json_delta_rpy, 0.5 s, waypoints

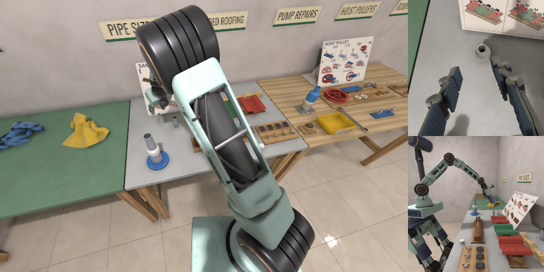R 614 355 152, 41 30 -86, 59 -81 0, 48. Base. Camera -4 133 691, 63 -1 -78, -2 -100 0

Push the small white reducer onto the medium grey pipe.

{"arm": {"position": {"x": 40.9, "y": 11.0, "z": -65.9}, "rotation": {"roll": 1.0, "pitch": -1.0, "yaw": -1.0}}}
